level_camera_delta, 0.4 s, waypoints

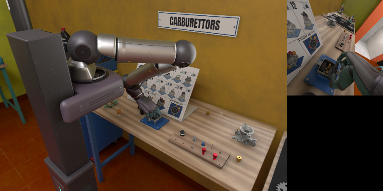R 35 613 870, 13 98 17, 77 0 -64, 19, tips 17 23 106, 17 70 108, 7 45 62, -10 42 56, -22 42 51. Base. Camera 657, -1 48 87, 100 2 0

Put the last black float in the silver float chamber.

R499508501501502500485t500503499i500495498m500500500r500500500l501500500
